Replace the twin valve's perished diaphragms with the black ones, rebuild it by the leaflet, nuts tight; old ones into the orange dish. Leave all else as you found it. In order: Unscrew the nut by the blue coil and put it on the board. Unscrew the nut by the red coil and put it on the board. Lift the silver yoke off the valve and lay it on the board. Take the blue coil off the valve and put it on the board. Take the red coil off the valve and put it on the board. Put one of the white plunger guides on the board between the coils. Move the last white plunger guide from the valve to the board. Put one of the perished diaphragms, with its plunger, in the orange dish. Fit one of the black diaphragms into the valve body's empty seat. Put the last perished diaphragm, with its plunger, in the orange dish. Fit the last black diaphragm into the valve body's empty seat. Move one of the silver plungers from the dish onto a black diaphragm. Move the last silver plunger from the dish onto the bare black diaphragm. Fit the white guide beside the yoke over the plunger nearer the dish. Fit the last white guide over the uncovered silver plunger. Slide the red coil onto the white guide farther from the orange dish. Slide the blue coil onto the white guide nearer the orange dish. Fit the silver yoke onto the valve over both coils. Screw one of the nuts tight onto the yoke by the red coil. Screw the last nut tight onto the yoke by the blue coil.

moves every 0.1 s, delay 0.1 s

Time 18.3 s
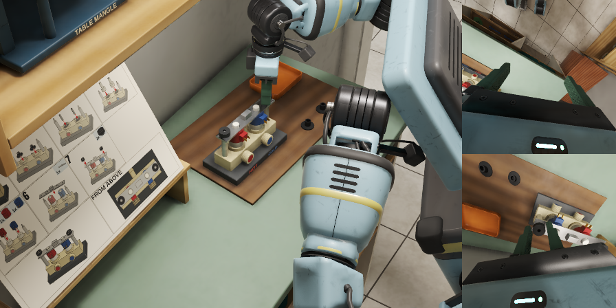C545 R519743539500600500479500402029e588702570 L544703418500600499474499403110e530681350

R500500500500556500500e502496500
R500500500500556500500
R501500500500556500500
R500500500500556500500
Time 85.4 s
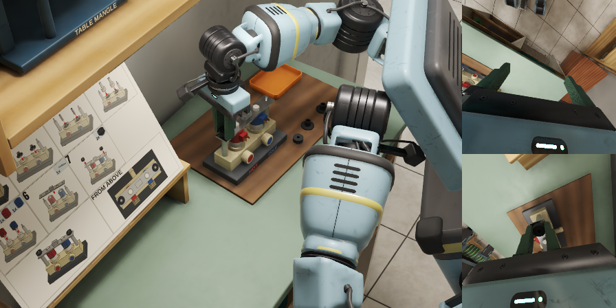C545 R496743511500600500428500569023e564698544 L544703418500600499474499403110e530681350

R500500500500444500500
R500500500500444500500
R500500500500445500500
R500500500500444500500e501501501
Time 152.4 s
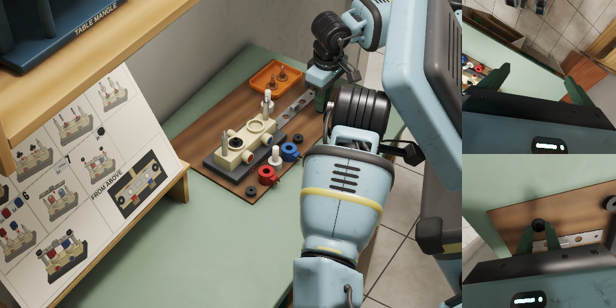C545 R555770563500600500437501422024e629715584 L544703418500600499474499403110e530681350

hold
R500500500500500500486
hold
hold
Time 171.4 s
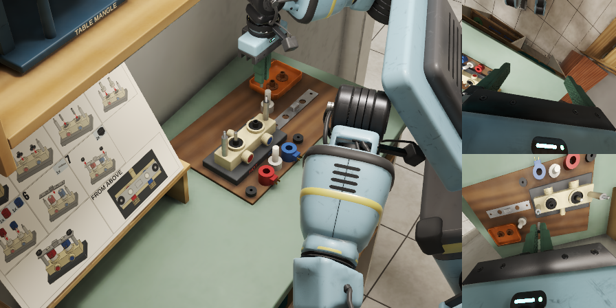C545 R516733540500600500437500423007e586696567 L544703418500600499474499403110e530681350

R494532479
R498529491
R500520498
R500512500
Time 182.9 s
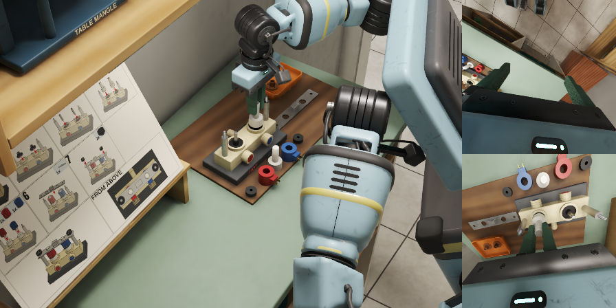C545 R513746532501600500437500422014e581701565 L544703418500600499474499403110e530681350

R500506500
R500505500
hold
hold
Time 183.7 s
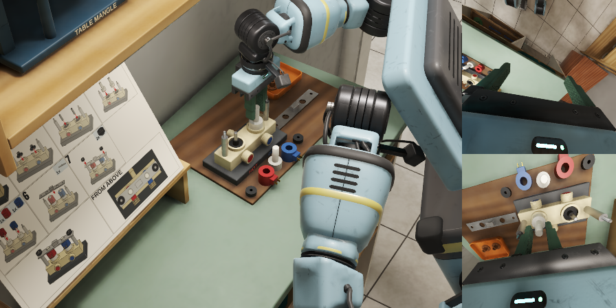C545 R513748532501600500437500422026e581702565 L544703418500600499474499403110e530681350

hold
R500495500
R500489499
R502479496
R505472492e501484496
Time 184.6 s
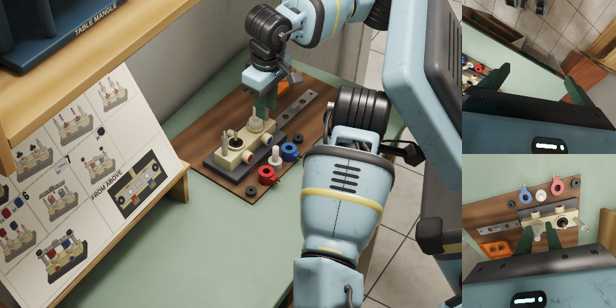C545 R519741522500600500437500422026e582697564 L544703417500600499474499403110e530681350

R512534481
R508527488
R504519494
R501513498
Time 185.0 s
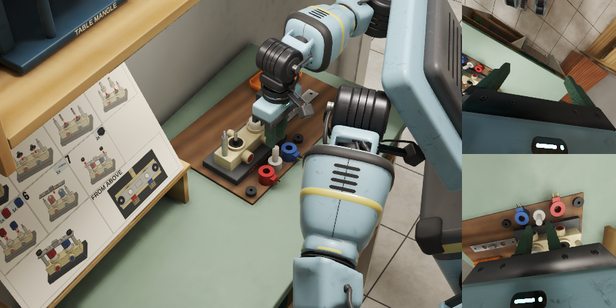C545 R524754515501600500437501422026e581703565 L544703418500600499474499403110e530681350

R500506500
hold
hold
R499501500
R499502501
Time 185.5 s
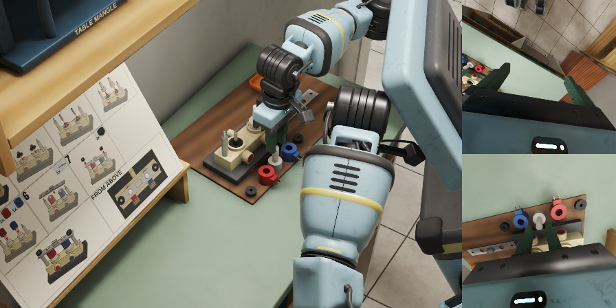C545 R524757515501600500437500422026e581704565 L544703418500600499474499403110e530681350

R499506500
R500509500
R500510500e501501501
R500510500
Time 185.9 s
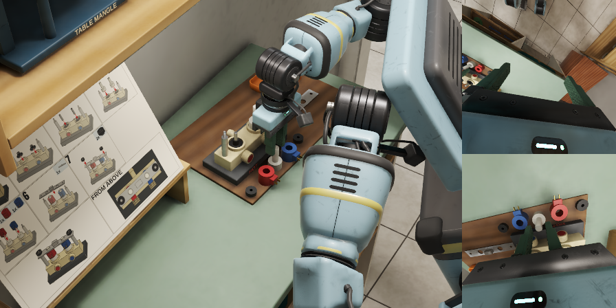C545 R524759515501600500437500422026e581706565 L544703418500600499474499403110e530681350

R500508500
R500506500
hold
hold
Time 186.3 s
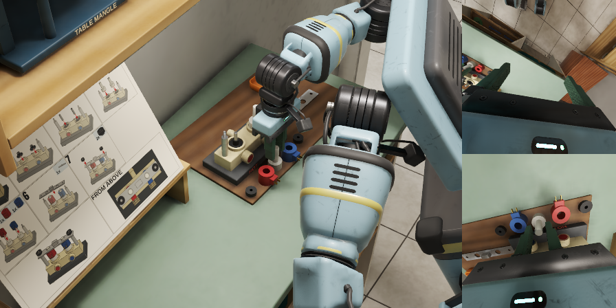C545 R523763515501600500437500422026e581706565 L544703418500600499474499403110e530681350

R500500500500501500485
hold
R500500500500500500500
hold
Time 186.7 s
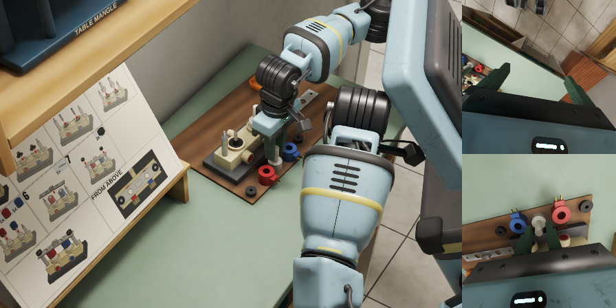C545 R523763515501600500437500423026e581707565 L544703418500600499474499403110e530681350

hold
hold
hold
hold
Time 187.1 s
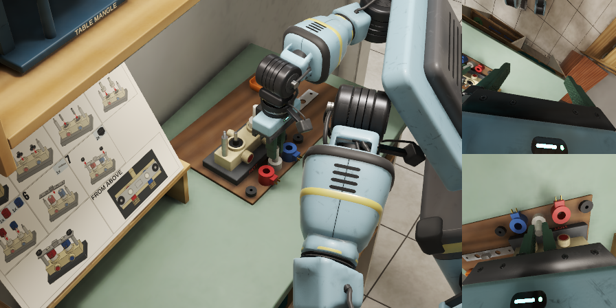C545 R524763515501600500437500422014e581707565 L544703418500600499474499403110e530681350

hold
R500500500500500500496
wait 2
R500498500
R500494500
R499487500
R498480500
R495470501
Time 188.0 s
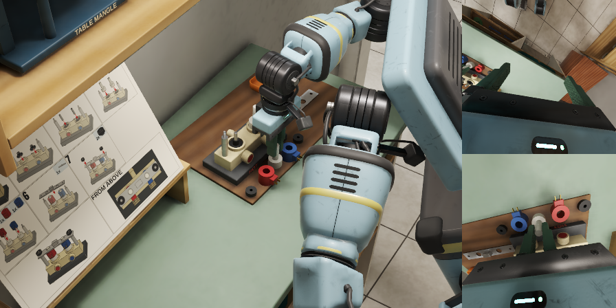C545 R523760515501600500437500422014e581705565 L544703418500600499474499403110e530681350

R489463501
R482460502
R474462504e488480483
R467468505
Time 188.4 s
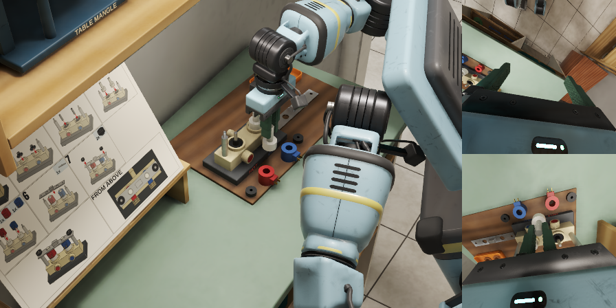C545 R519745516501600500437500422014e579700562 L544703418500600499474499403110e530681350

R465477505
R469490504501500501500
R476501503
R487507502
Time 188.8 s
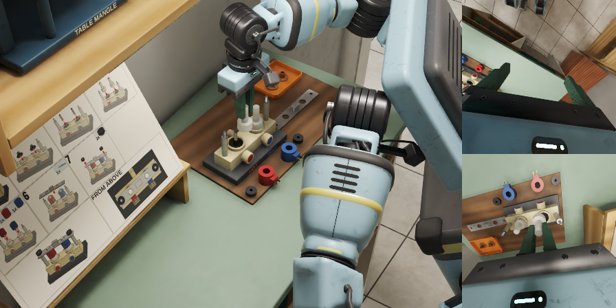C545 R505735518501600500437500422014e571695553 L544703417500600499474499403110e530681350

R496508501
R500507501
R500504500
R500502500
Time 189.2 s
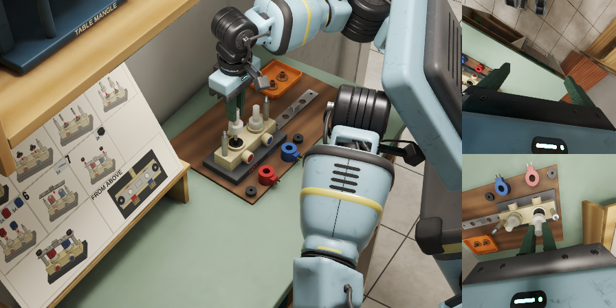C545 R502738519500600500437500422014e569696551 L544703418500600499474499403110e530681350

hold
R500500500
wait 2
R500501499
R500502499
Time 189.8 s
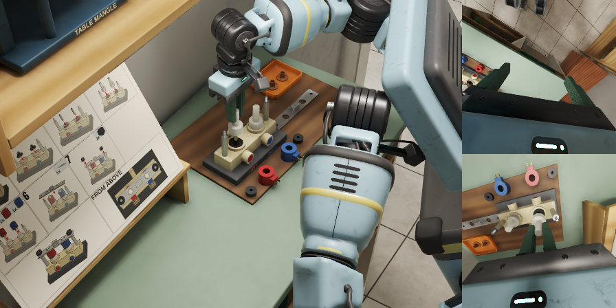C545 R502738518500600500437500422014e569696551 L544703418500600499474499403110e530681350

R500503499
R500504500
R500505500
R500506500
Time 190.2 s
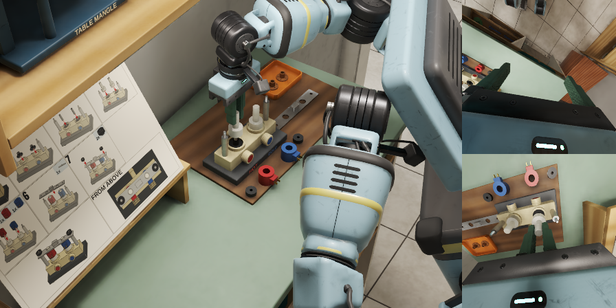C545 R502740518500600500437501422014e569697551 L544703418500600499474499403110e530681350

R500506500
R500506500
R501506500
R501506500
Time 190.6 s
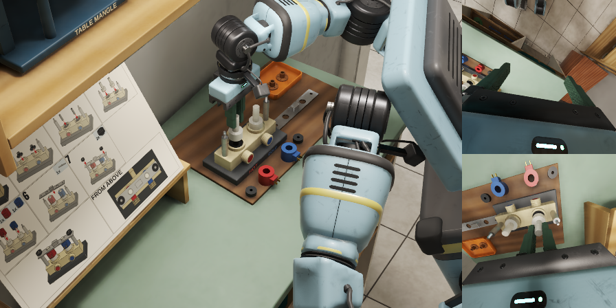C545 R502742518500600500437500422014e569698552 L544703418500600499474499403110e530681350

R500505501
R500505500
R500506500
R500506500
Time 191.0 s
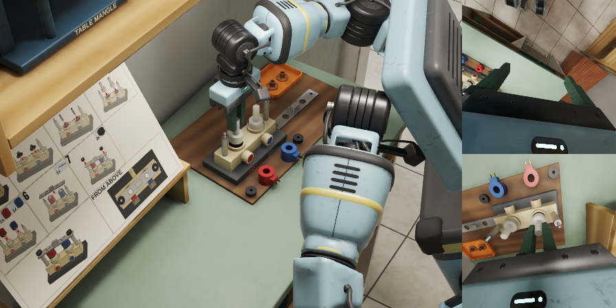C545 R502745518500600500437501422014e569699552 L544703418500600499474499403110e530681350

R500506500
R500506500
R500506500
hold
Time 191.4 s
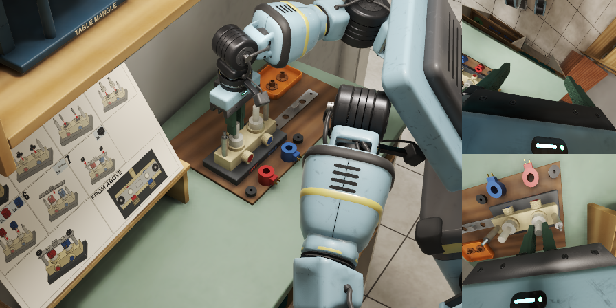C545 R502747518500600500437501422014e569701553 L544703418500600499474499403110e530681350

hold
R500501500500500500512
hold
hold
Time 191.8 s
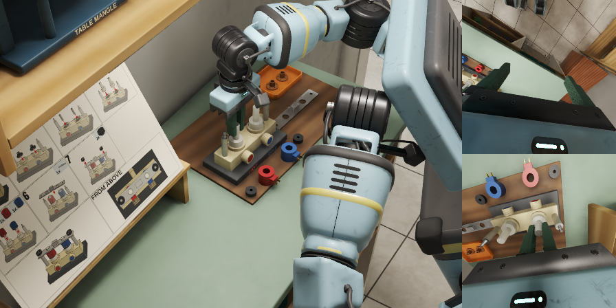C545 R502748518500600500437501422026e569701553 L544703418500600499474499403110e530681350

hold
R500499500
R500496500
R500492500
R500486500
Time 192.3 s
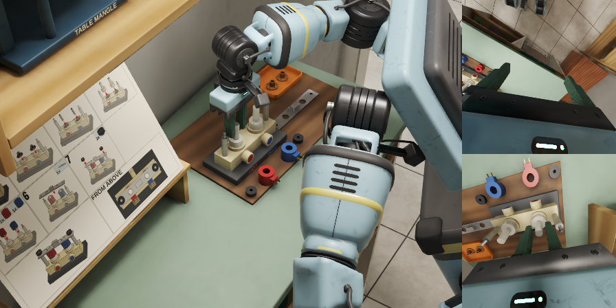C545 R502748518500600500437501422026e569701553 L544703418500600499474499403110e530681350

R500479500500501500519
R508480493500506500500
R518486485500513500500e507489504
R526505480500517500500e508495508
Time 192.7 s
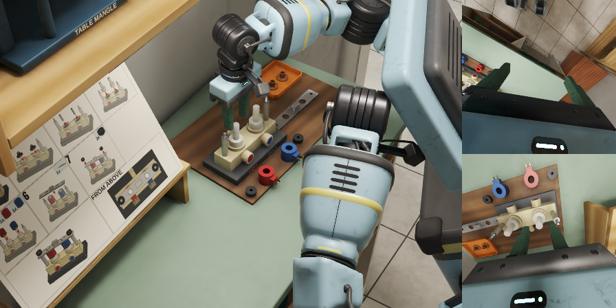C545 R503740517500600500434500425045e570697552 L544703418500600499474499403110e530681350

R529526478500518500500e508505511
R527540479499517499500
R521543484499517499500
R513539489500517500500
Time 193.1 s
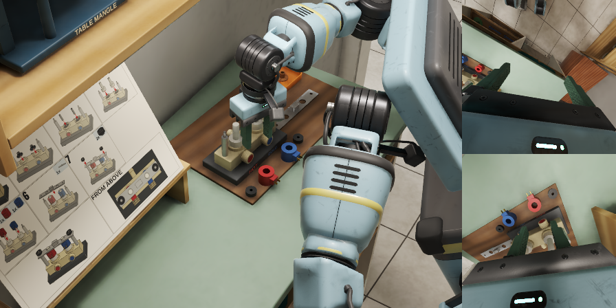C545 R514749508500600500417500444045e573699556 L544703418500600499474499403110e530681350

R507531494500517500500
R503520498499512500500
R501513500
R500506500
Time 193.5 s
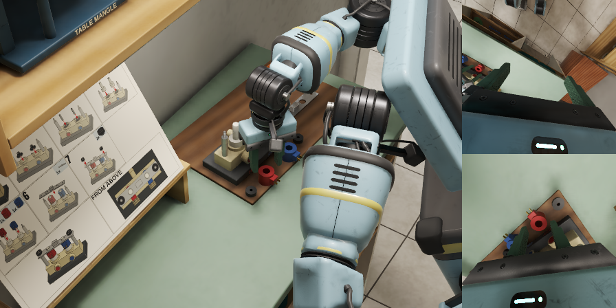C545 R518763505500600500406500465045e573705558 L544703418500600499474499403110e530681350

hold
hold
R500501500
R499503500
R499507500
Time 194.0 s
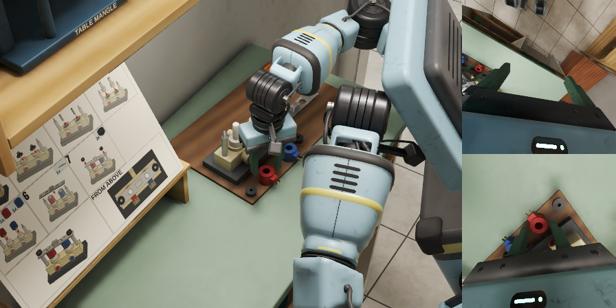C545 R518764505500600500406500465045e573706558 L544703418500600499474499403110e530681350

R500510500
R500510500
R500507500
hold
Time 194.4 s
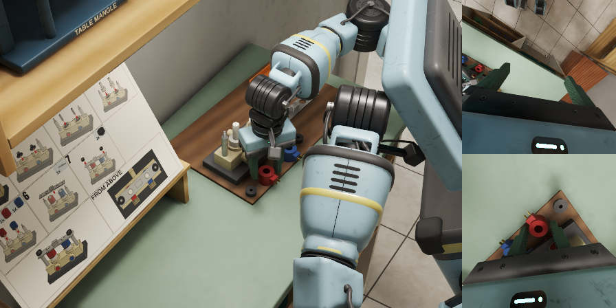C545 R518768505500600500406500465045e573707558 L544703418500600499474499403110e530681350

hold
R500500500500500500485
hold
hold
